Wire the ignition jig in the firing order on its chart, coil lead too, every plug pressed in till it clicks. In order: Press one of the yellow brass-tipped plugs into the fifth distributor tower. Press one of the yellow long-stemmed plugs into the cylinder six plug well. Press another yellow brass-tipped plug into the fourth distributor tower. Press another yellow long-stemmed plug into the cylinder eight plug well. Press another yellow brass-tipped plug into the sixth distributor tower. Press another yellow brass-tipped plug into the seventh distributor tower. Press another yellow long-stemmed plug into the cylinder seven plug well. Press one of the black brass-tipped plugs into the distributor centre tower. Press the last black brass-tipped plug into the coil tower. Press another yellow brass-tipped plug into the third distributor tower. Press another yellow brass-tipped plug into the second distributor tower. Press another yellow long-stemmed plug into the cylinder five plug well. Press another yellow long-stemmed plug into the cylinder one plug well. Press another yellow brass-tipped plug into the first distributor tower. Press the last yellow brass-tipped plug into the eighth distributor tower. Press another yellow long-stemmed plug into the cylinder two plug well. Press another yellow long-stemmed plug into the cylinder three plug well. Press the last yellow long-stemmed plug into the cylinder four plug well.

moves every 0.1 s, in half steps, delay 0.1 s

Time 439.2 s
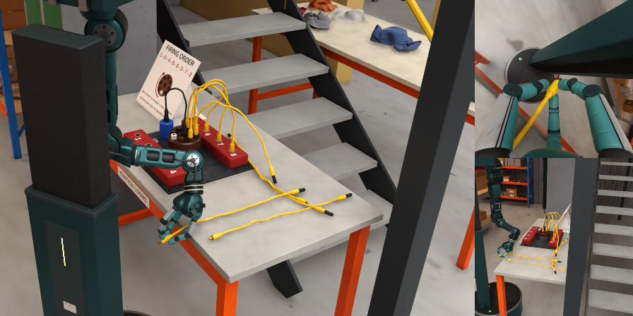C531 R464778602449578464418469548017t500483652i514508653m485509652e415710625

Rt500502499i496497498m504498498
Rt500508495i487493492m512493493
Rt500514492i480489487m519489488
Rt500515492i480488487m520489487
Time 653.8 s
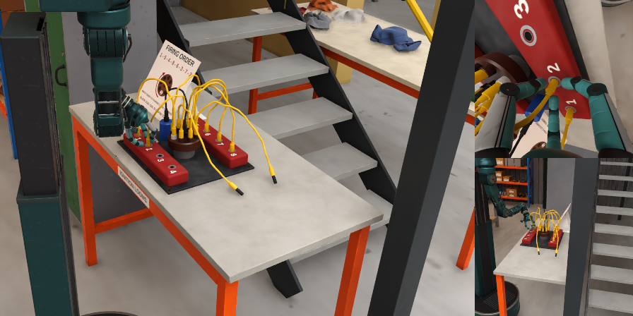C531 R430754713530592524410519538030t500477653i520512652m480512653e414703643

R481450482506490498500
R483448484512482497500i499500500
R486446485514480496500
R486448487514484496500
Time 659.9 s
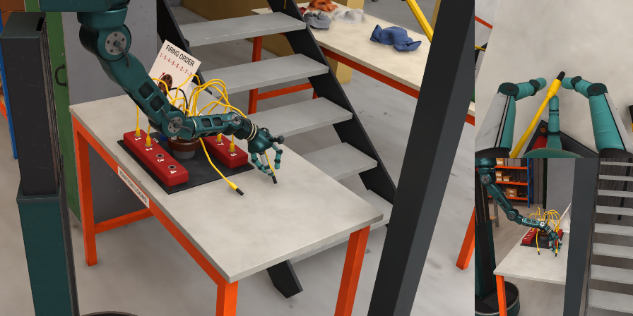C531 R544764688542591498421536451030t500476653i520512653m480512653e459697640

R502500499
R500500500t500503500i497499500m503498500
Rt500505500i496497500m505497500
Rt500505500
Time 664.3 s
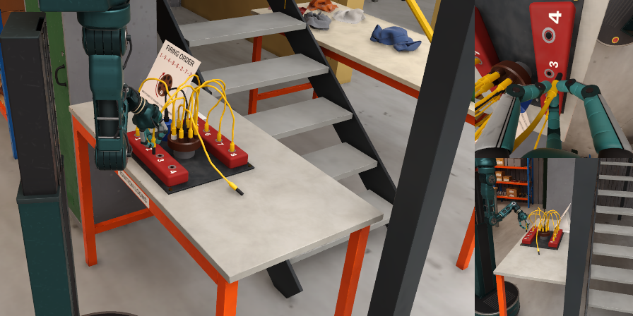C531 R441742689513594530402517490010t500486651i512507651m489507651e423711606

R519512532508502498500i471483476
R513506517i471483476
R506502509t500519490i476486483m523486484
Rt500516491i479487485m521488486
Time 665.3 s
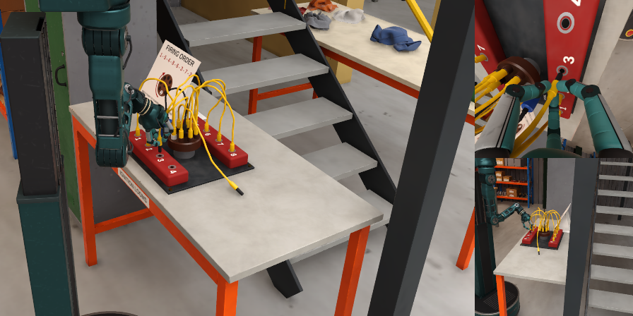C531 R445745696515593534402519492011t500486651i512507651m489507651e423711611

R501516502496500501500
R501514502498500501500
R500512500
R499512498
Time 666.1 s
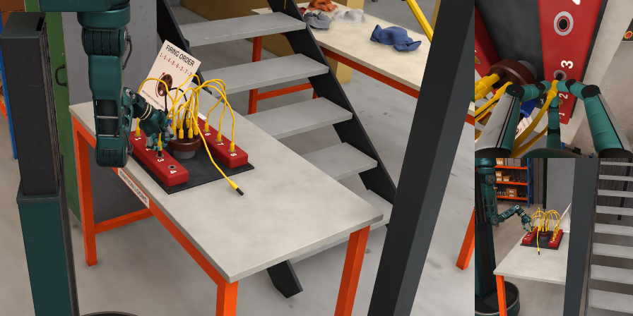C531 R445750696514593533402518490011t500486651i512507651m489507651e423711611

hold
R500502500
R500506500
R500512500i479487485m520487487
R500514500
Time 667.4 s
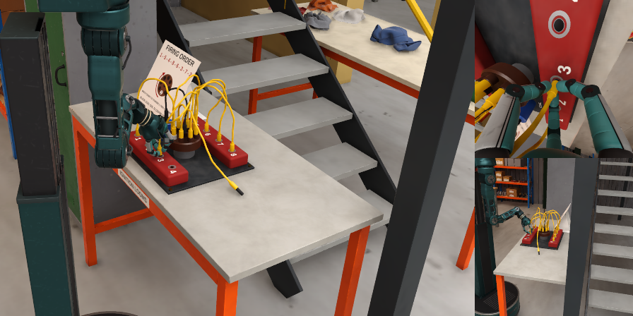C531 R445755696514593534402518491010t500486651i512507651m489507651e423711610

R500520500
R500520500m530483476
hold
hold
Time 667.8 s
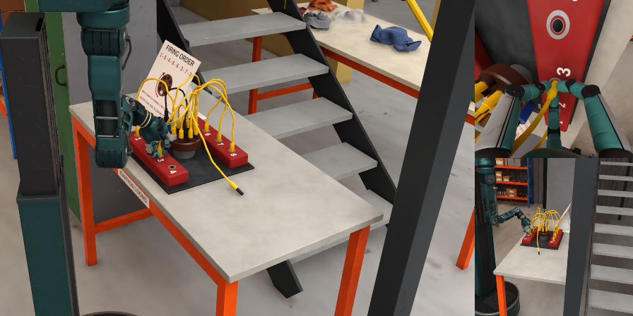C531 R445756696514593534402518491010t500486651i512507651m489507651e423711610

R501512502t500518490i477487484m524486484
R501506502t500506497i492495496m509495496
R501504502t500499500i501500500m500500501
R500502500t500499500m499501500
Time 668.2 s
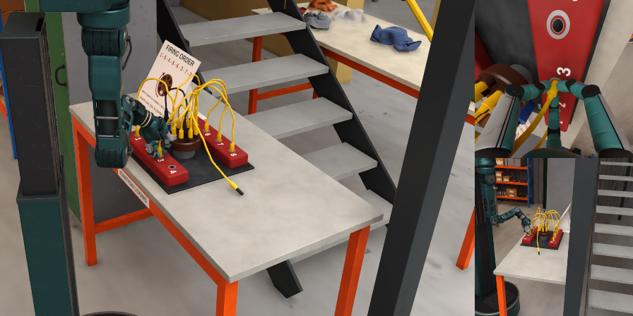C531 R445756696514593533402518491011t500485651i512507651m488507651e423711610

R500502500t500499500i501501500m499501500
R500498500t500498499i501501499m498501499
R498488494t500497499i502501499m498501499
R495476487i502501500
R490462478t500499500
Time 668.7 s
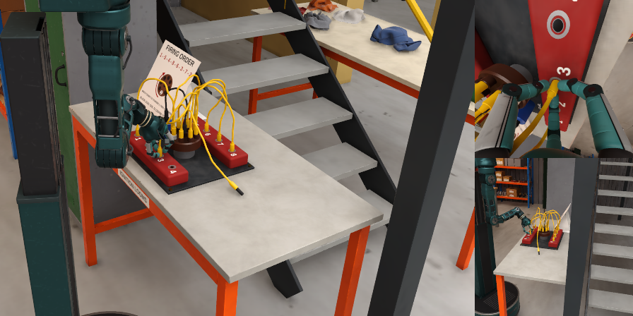C531 R445755696514593533402518490017t500482651i514508651m486508651e423711609

R489452472
R488448468t500499501i502501501m497501501
R489450468498498499500t500497501i504502501m496503501
R496464470492492494500t500496501
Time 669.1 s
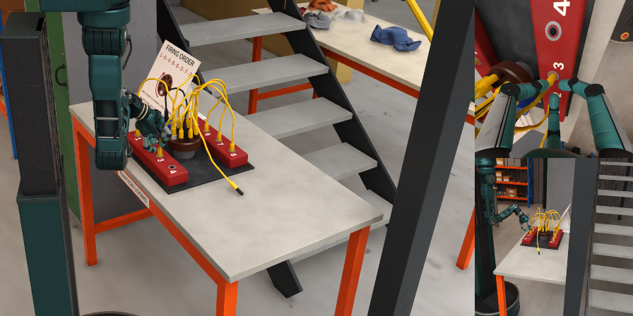C531 R442746690514593533402518490020t500481651i516509651m485509651e423711606

R506480469487486489500t500497501i503502501m497502501
R521498463481482484500
R536508457478482479500
R551514458477482477500
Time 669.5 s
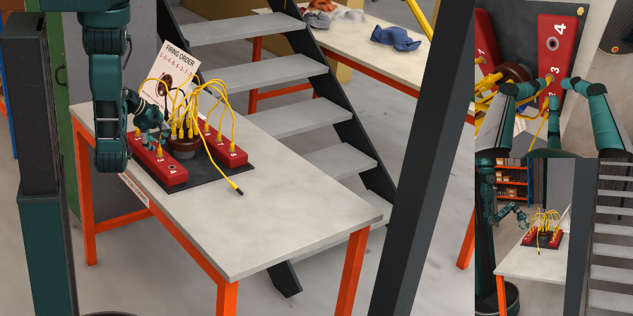C531 R444741683518595527405524480028t500477652i519511652m481511652e424711602

R559516464477482477500
R567516472477482475500
R571516479477484475500
R572516483477484475500
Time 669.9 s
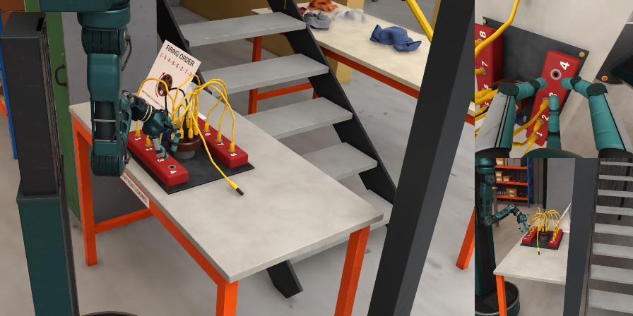C531 R456744675531594514413534463029t500477652i520511652m480511652e423710596

R573516485477484475500
R572516483477482475500
R572514483477482475500
R572514483477482475500
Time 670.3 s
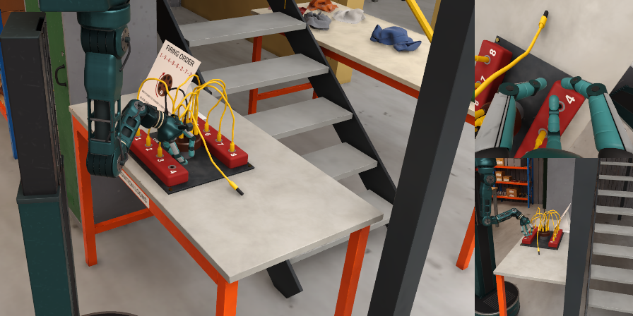C531 R471748672546589503425541447029t500477652i520511652m480511652e421710596

R573514485477484477500
R573516485477484477500
R569516486477482477500
R559516489480482478500
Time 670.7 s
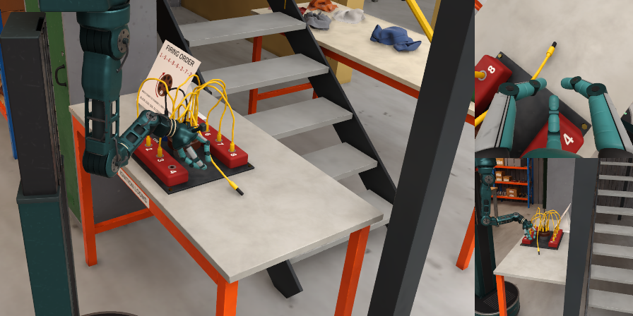C531 R487750668560580495439541432029t500477652i520511653m480511652e418710597

R547516492483486484500
R531514494487490489500
R520510497490492492500
R510506497
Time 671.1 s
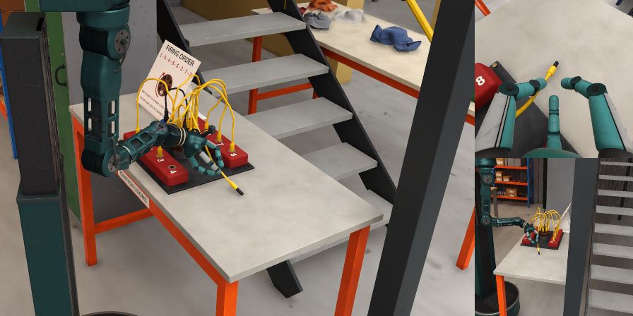C531 R497753666570571492452538421029t500477652i520511653m480511652e418710599

R506504498498498499500
hold
hold
hold
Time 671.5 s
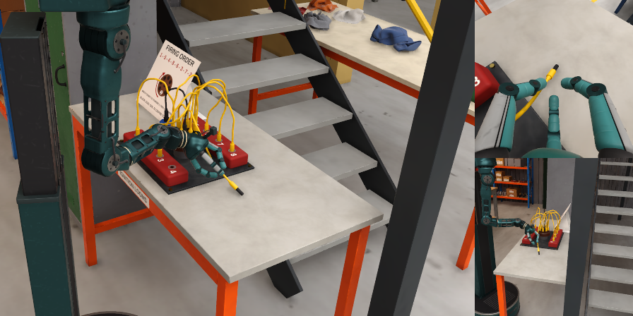C531 R499754666571570491454537419029t500477652i520511653m480511652e418710600

R510510499
R522522496500498500500
R534532495501496502500
R540538496
R539536498501498502500
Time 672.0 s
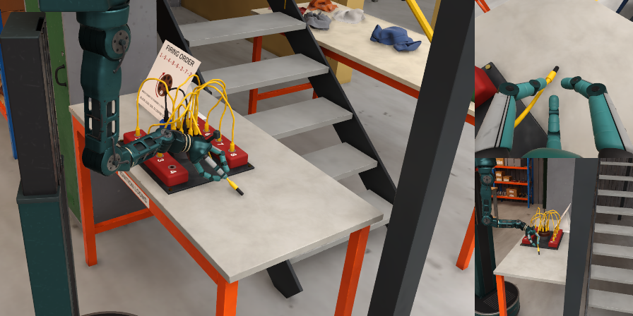C531 R503758665571570492455537419029t500477652i520511653m480511652e418710602

R531532500
R520524505
R512518507500498500500
R508512506
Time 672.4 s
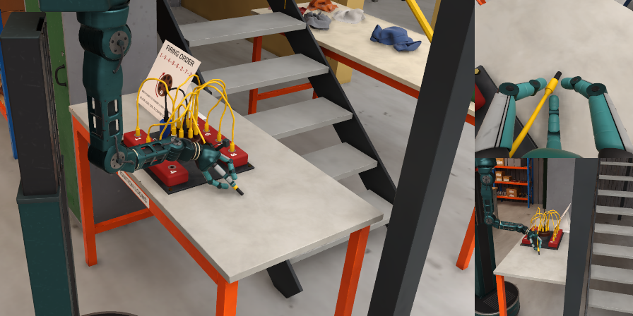C531 R509765665570571493455536418029t500477652i520511653m480511652e421711606

R505510503
R503506503
hold
hold
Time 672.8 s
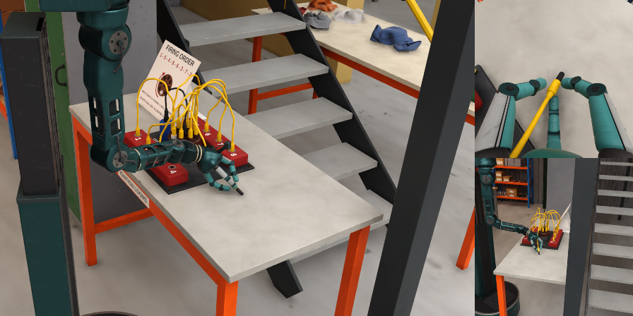C531 R511767666570571493456536418029t500477652i520511653m480511652e422711608

Rt500502500i498499500m502499500
R500500500t500508500i496497500m504498500
Rt500505500
Rt500504500i495497500m504498500
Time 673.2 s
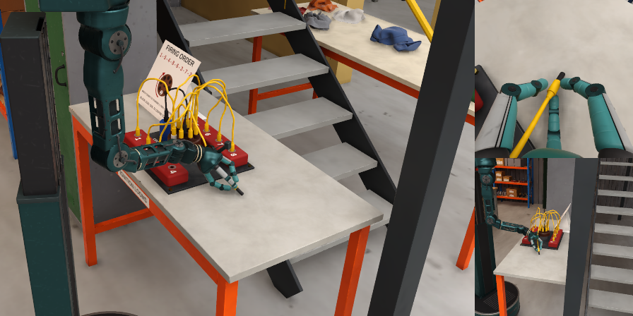C531 R511767667570571494456536418022t500482652i517510653m482510652e422711608

Rt500504500i495497500m504498500
Rm504498500
Rt500503499i495497498m504497498
Rt500507496i490494494m510494494
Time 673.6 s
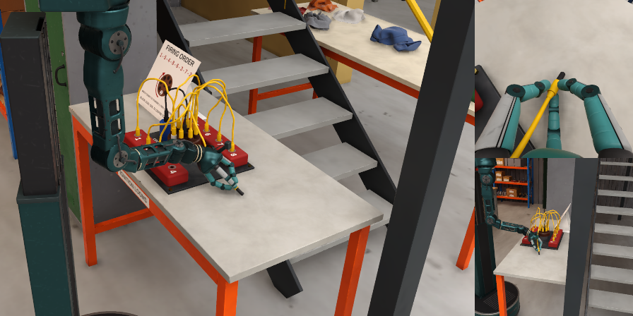C531 R511767667570571494456536418015t500485653i514508653m486508653e422711608

Rt500510494i486492491m513492492
Rt500509495i488493492m512493493
Rt500510495i487492492m513493493
hold
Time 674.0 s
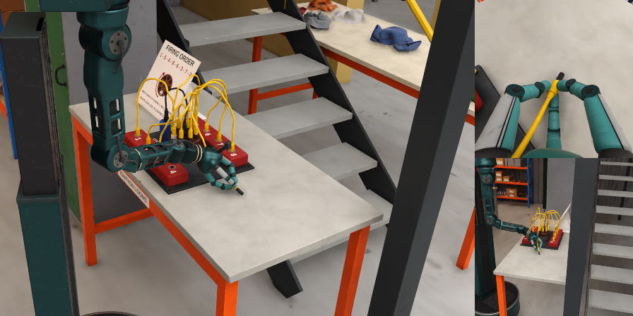C531 R511767666570571493456536418012t500486651i512507652m487507652e422711608

hold
R499492502505506503500t500515492i481489487m519489487
R497484503512514505500t500517491i479488486m521488486
R496474507519520508500
R492470510523524508500i479488485
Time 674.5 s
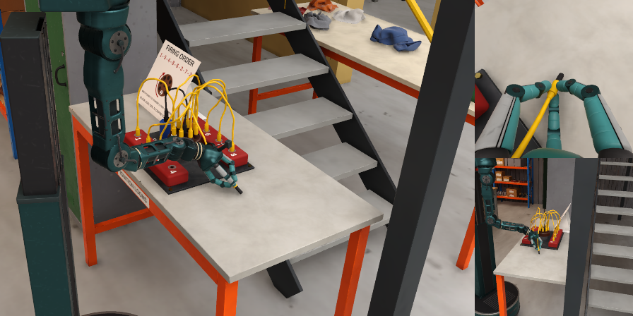C531 R510765667568573493450539423011t500486651i512507651m488507651e422711608

R488466516525526510500
R484466519526528512500
R479466522526528514500
R475466523526528514500
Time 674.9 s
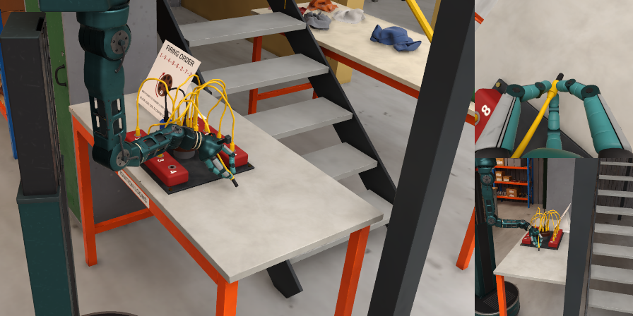C531 R507758670561579495434547442011t500486651i512507651m488507651e423711609

R467468523524526514500
R458468521524524514500
R448468514527522516500
R440468507527522518500
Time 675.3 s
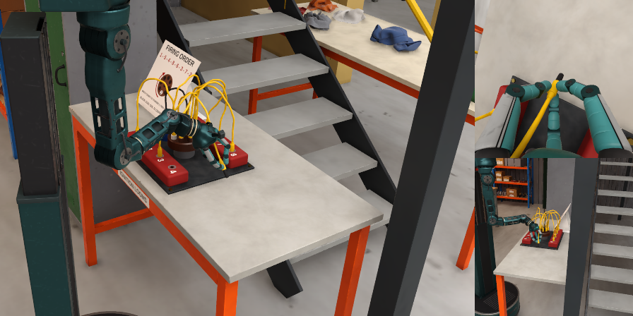C531 R499752675552585500420549464011t500486651i512507651m488507651e424711611

R432468501528520520500t500519489i476486483m524486484
R422470496530516519500t500522487i474484480m526484481
R417470493530516519500t500524484i471483476m529483477
R413472492528516522500m529483477
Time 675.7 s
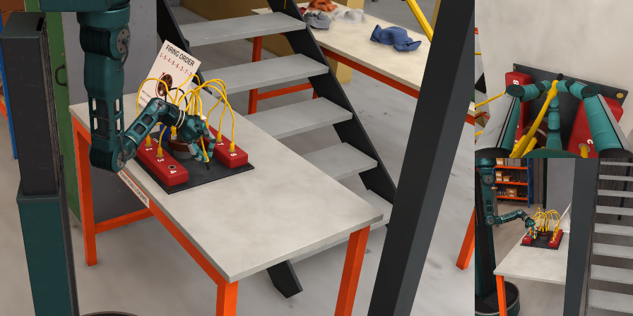C531 R484746675541590513411543485010t500487651i511507651m488507651e421711606

R408480497527514524500t500524485
R405488502526512526500
R418498509521512524500
R437506512516512521500
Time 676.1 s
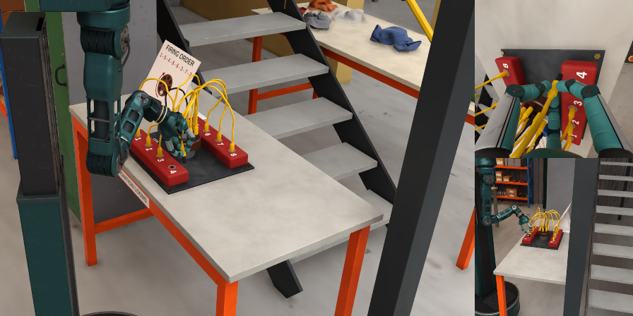C531 R465742675528592527404529502010t500487651i511507651m488507651e421710598

R459512511510510514500
R479512508506508509500t500521487i474484479m526484480
R493508504503506505500t500516491i480488486m520487487
R498504501501504504500i480488486
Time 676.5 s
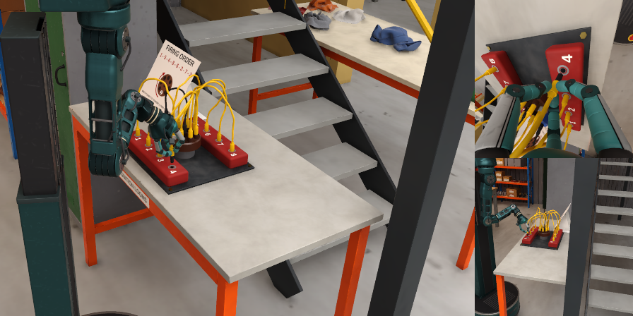C531 R457744677522592532403520510010t500487651i511507651m488507651e422710597

Ri480488486
Ri480488486
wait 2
R500508500
R502516499499500498500
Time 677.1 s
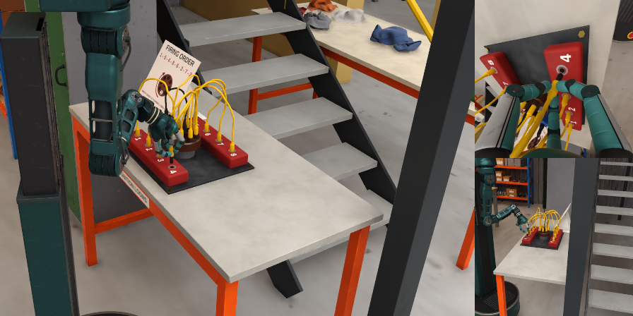C531 R457744677522592532402519512011t500487651i511507651m488507651e422710597

R502520499
R500516500
R500514500
R500512500
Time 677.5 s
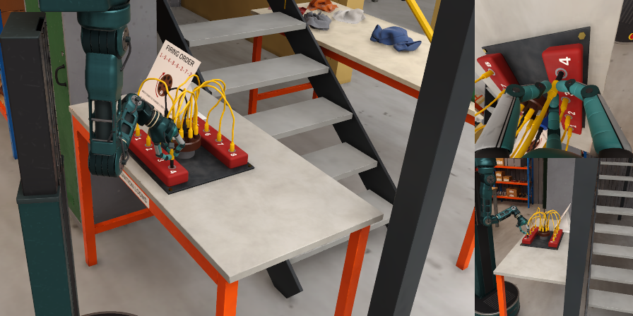C531 R458748677522592531403520511011t500487651i511507651m488507651e422710597

R502512499
R500508500
R500504500
hold
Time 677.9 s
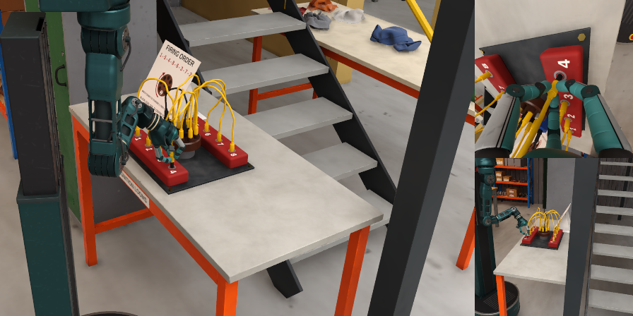C531 R458750677522592531403520511011t500487651i511507651m488507651e422710596

hold
R500504500
R500508500
R500512500
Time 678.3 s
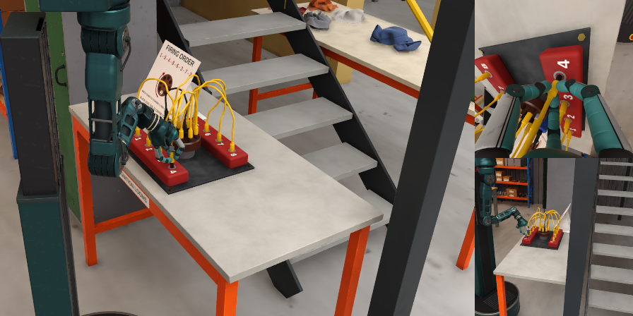C531 R458751677522592531403520511011t500487651i511507651m488507651e422710596

R500514500i480487486m520487486
R500516500t500518490i478487485m522486485
R500518500t500520488i476485482m525484482
R500520500t500523486i473483478m527483479
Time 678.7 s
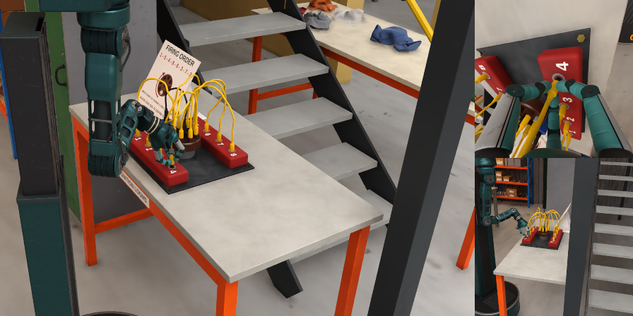C531 R458753677523592532403520512011t500487651i511507651m488507651e422710596

R500522500t500524485i472483477m529482477
R500524500i472483477m529482477
R501528502i472483478m529482477
R502530501i471483477
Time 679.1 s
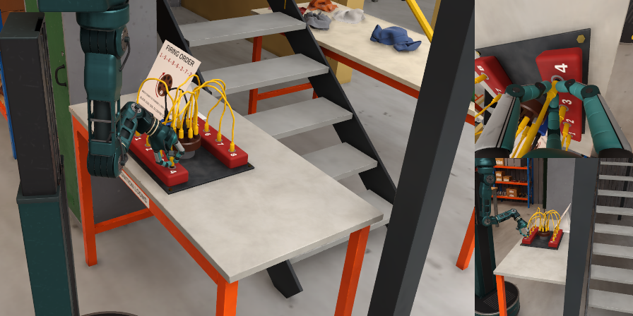C531 R458754677523592532403520512010t500487651i511506651m488507651e422710596

R500528500
R500522500
R500522500
hold
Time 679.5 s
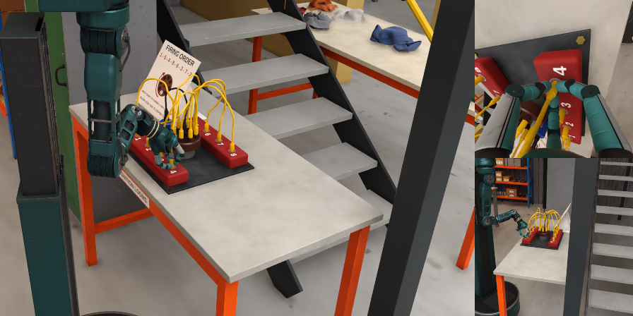C531 R458756677523592532403520512010t500487651i511506651m488507651e422710595

hold
R501514502t500512493i484491490m516491490
R501508502t500499500i499500500m501500500
R500504500i501500500m499500500
R500502500t500499500i501501500m499501500
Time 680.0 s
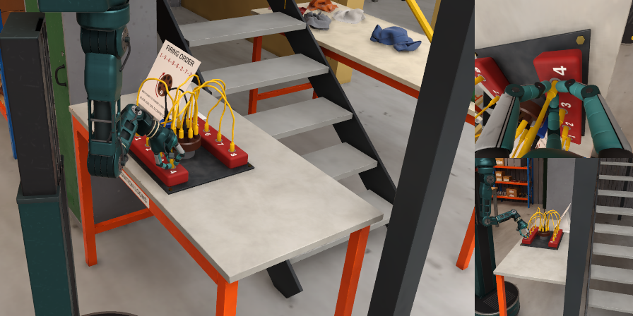C531 R458756677523592532403520512011t500486651i511506651m487507651e422710596

R500500500t500499500i502501500m499501500
R500498500t500498500i502501500m498501500
R497488495t500497500i503502500
R491474488i502501500
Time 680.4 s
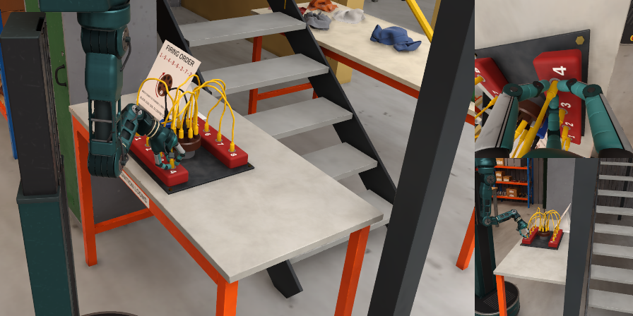C531 R458756677522592531403520512017t500483651i513508651m485509651e422710595

R484460479i503502500m499501500
R480450472t500499501i502501501
R479446468t500498501i503502501m498501501
R484448469500502500500t500495501i505503501m496502501
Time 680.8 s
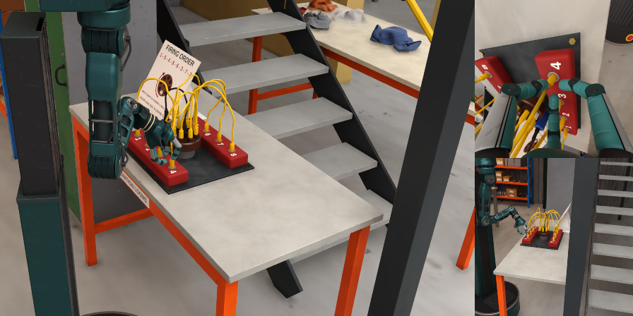C531 R454747672523592532403520512022t500480652i516509651m483510651e422709592

R507454463497510503500t500492500i508504501m493504501
R533464454495520503500t500493500
R562474453495528503500
R581484454494530500500m498501500
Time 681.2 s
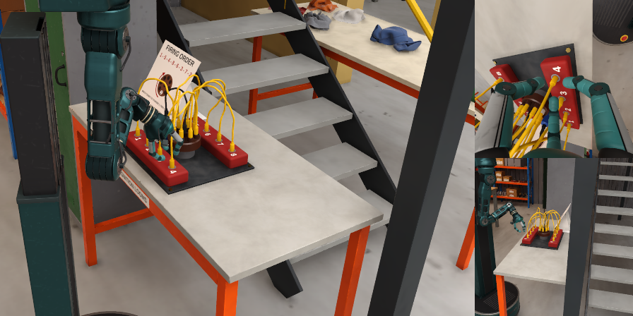C531 R457738664524593528404519520037t500473652i523513652m477513653e422709589

R592490457493528498500
R593494459493526498500
R584494466493522498500
R571494471495520497500
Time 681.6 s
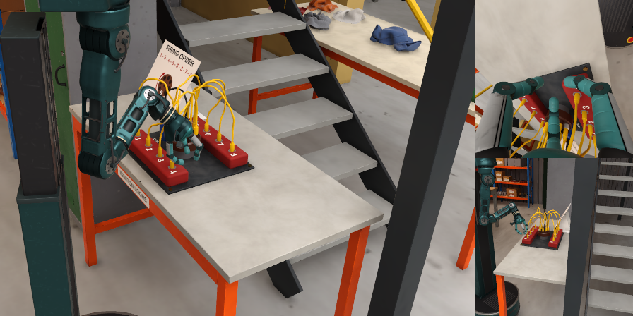C531 R476736655528594519409520538039t500472652i524514652m476514653e416709594

R552496478495514497500
R535498485497510497500
R521498492
R511498495
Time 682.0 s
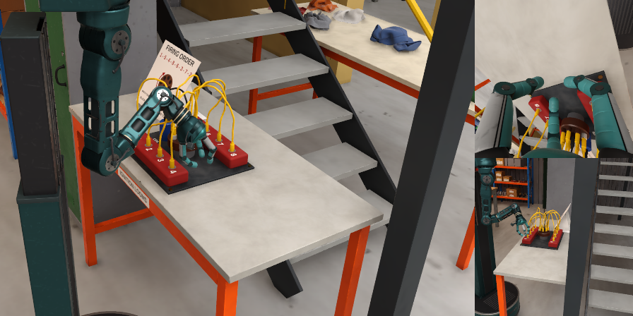C531 R486735651531594514413522545039t500472652i524514652m476514653e417710601

R504500499500502500500
hold
hold
hold
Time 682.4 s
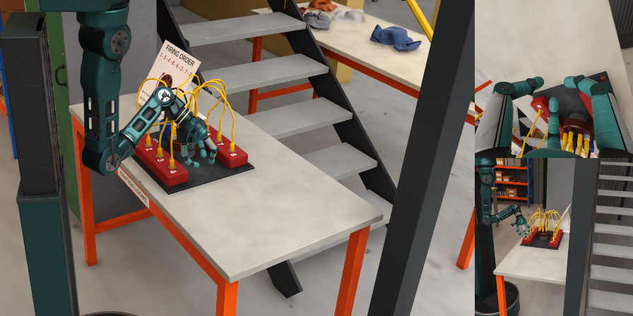C531 R486735650531594513414522546039t500472652i524514653m476514653e417710601

hold
hold
hold
hold
